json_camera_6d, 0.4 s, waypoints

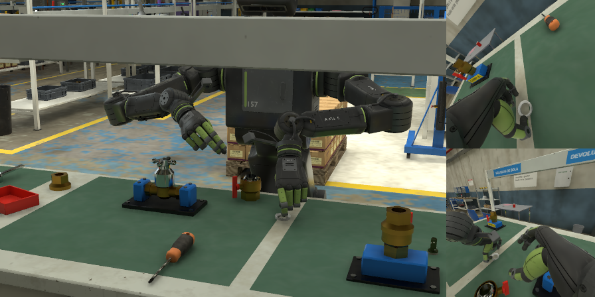R -5 0 1543, 65 75 -9, -8 -5 -100, 53, tips 15 10 125, 23 84 126, 6 72 122, -10 40 66, -21 39 60. L 148 159 1475, 0 97 25, 4 -25 97, 30, tips 16 -16 107, 16 -78 108, 6 -43 75, -10 -40 66, -22 -39 60. Base. Camera 1410, 0 -97 -24
{"right": {"position": [-0.005, 0.000, 1.543], "rotation": [0.752, -0.659, -0.027, -0.083, -0.053, -0.995], "gripper": 0.053, "thumb": [0.015, 0.010, 0.125], "index": [0.023, 0.084, 0.126], "middle": [0.006, 0.072, 0.122], "ring": [-0.010, 0.040, 0.066], "little": [-0.021, 0.039, 0.060]}, "left": {"position": [0.148, 0.159, 1.475], "rotation": [-0.999, -0.007, 0.042, 0.042, -0.250, 0.967], "gripper": 0.030, "thumb": [0.016, -0.016, 0.107], "index": [0.016, -0.078, 0.108], "middle": [0.006, -0.043, 0.075], "ring": [-0.010, -0.040, 0.066], "little": [-0.022, -0.039, 0.060]}, "base": [0.000, 0.000, 0.000]}

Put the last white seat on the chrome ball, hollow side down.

{"right": {"position": [-0.005, 0.000, 1.543], "rotation": [0.752, -0.659, -0.027, -0.083, -0.054, -0.995], "gripper": 0.071, "thumb": [0.015, -0.012, 0.123], "index": [0.015, 0.106, 0.124], "middle": [0.006, 0.044, 0.075], "ring": [-0.010, 0.041, 0.065], "little": [-0.021, 0.039, 0.060]}, "left": {"position": [0.148, 0.159, 1.476], "rotation": [-0.999, -0.007, 0.042, 0.043, -0.249, 0.968], "gripper": 0.029, "thumb": [0.016, -0.016, 0.107], "index": [0.016, -0.078, 0.107], "middle": [0.006, -0.043, 0.075], "ring": [-0.010, -0.040, 0.065], "little": [-0.021, -0.039, 0.060]}, "base": [0.000, 0.000, 0.000]}
